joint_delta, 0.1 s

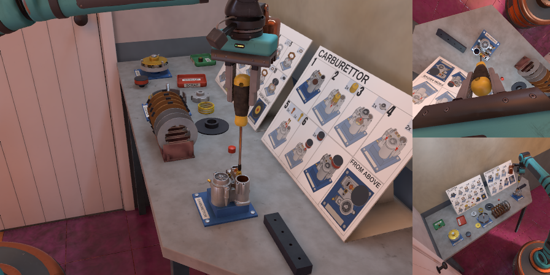R joints 13 11 74 0 95 -66, 743 -155 265, 0 0 -100, -80 60 0, 33. Camera 527 -830 581, 18 85 -50, 98 -21 0

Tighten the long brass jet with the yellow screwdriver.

R501500499501502154490
